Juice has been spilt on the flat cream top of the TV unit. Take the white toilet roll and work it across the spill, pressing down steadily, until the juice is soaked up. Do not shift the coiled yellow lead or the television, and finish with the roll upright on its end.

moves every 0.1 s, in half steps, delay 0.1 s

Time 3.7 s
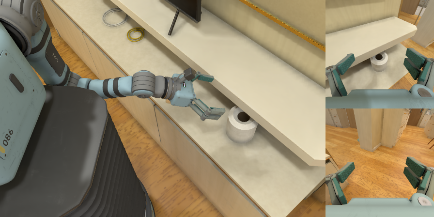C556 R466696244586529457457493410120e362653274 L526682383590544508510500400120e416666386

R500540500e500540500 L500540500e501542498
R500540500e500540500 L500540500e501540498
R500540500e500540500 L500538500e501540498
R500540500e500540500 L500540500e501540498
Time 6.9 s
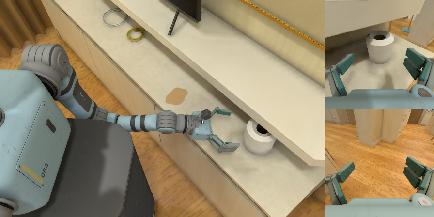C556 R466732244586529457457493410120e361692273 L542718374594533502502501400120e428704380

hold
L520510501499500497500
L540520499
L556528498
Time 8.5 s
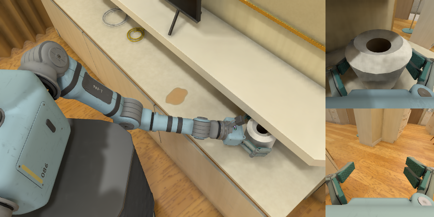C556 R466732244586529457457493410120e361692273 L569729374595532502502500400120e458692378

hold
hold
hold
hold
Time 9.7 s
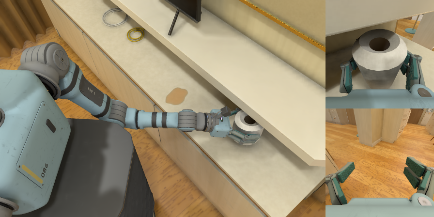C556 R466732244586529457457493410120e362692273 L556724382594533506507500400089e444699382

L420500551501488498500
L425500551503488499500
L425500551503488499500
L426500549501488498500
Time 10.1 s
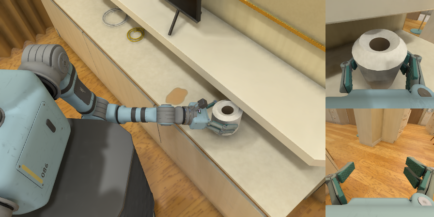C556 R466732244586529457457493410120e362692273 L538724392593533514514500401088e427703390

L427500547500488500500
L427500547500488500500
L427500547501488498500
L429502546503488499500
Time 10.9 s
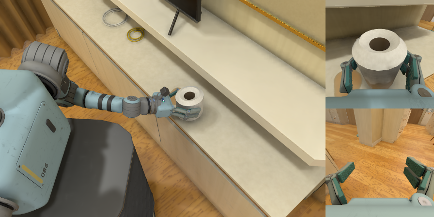C556 R466732244586529457457493410120e362692273 L508727411591533526528499404088e398698407

L488520507
hold
hold
hold
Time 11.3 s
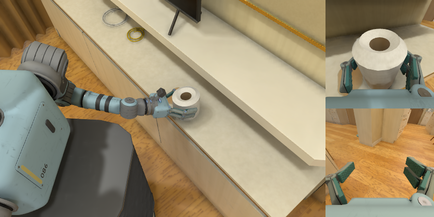C556 R466732244586529457457494410120e362692273 L506729412591532528529500404088e396697407

L490508511
L477506529
L466506544
L463506549
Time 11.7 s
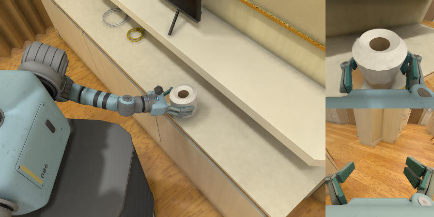C556 R466732244586529457457494410120e361692273 L503729416591532527529500404088e395695411

L461504550
L461504550500496500500
L462504551
L462504551
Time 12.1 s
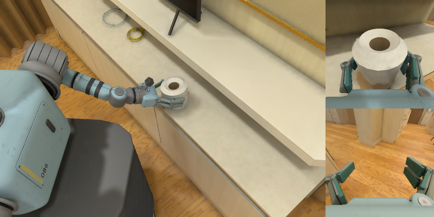C556 R466732244586529457457493410120e362692273 L494729426591532527529500404088e390686422

L472504553
L489504555
L513504548
L537504533499498502500
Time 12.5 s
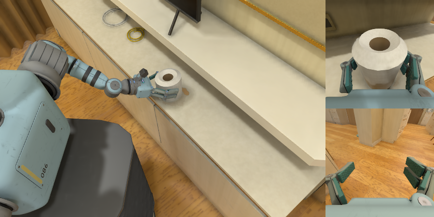C556 R466732244586529457457494410120e362692273 L490729437590532528529500404088e390677432

L547504509
L544504481
L543502461
R500500500 L540500453500500500500
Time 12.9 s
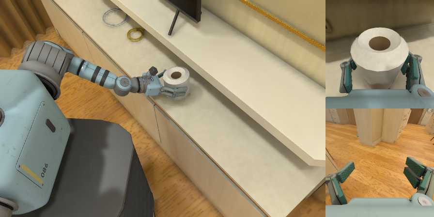C556 R466732244586529457457493410120e361692273 L499730437590533529531500405089e395680431

L539500450
L539500450
L537502451
L536504453
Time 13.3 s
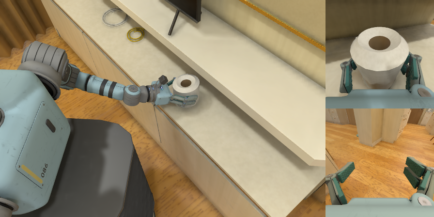C556 R466732244586529457457493410120e361692274 L508730426590533529531500405088e400691420

L538504452
L538506452
L537504455
L533504458
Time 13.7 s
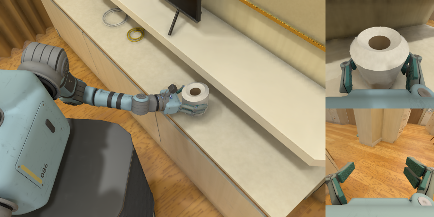C556 R466732244586529457457493410120e361692274 L516730416590533529531500405089e406698409

L525504470
L510504487
R500500500
hold
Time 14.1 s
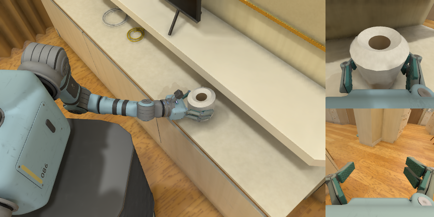C556 R466732244586529457457493410120e361692274 L520730410590533529531500405089e410702402

hold
L500500500500500500500
hold
hold
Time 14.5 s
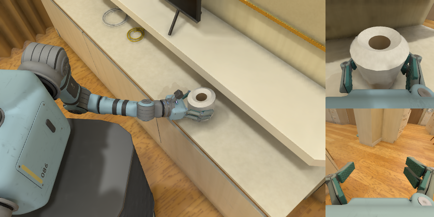C556 R466732244586529457457493410120e361692273 L520730410590533529530500405088e410702401

hold
L499500502500500500532
hold
L500500500
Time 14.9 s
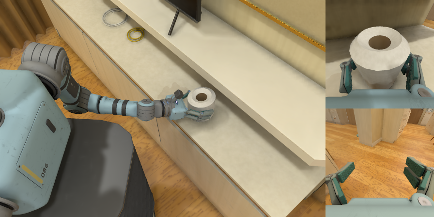C556 R466732244586529457457493410120e361692273 L520730410590533529530500405094e410702402

hold
hold
hold
L494498499
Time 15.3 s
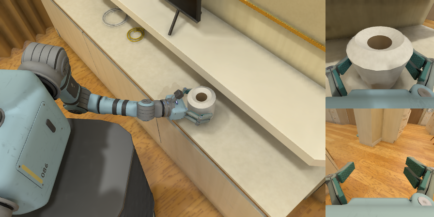C556 R466732244586529457457493410120e361692273 L520731410590533529530500405120e410702402

L474492494498504499500
L453484491498508499500
L439476489501512498500
L429470486501512498500
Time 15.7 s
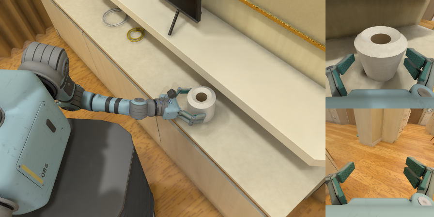C556 R466732244586529457457493410120e361692273 L513728409591533525526499404120e404700404

L421468484501510498500
L417464485501508498500
L416464486501506498500
L421466489501504498500
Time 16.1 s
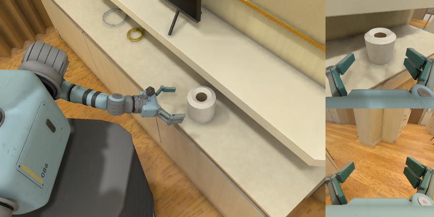C556 R466732244586529457457493410120e361692273 L495721406593533518519500402120e387692411

L440474491501504498500
L459482494
L481492498
hold
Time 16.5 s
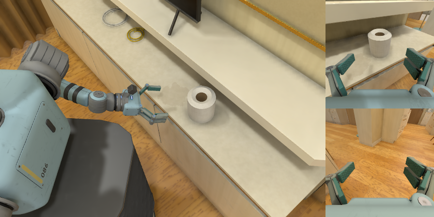C556 R466732244586529457457493410120e361692273 L483716404593533516517500401120e375682415

hold
hold
hold
hold
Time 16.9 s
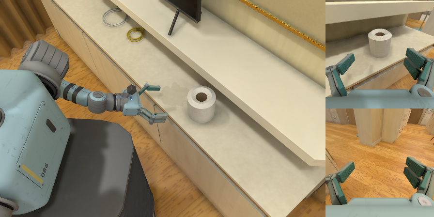C556 R466732244586529457457493410120e361692273 L483716404593532516517500401120e375682415

hold
hold
hold
hold
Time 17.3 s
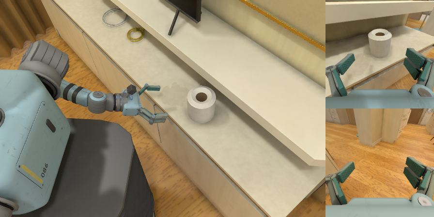C556 R466732244586529457457493410120e361692273 L483716404593532516517500401120e375682415

hold
hold
hold
hold
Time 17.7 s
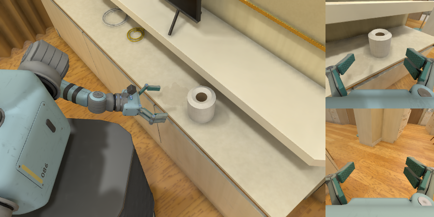C556 R466732244586529457457493410120e361692273 L483716404593532516517500401120e375682415

hold
hold
hold
hold
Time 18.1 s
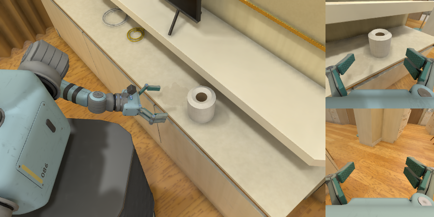C556 R466732244586529457457493410120e361692273 L483716404593532516517500401120e375682415

done
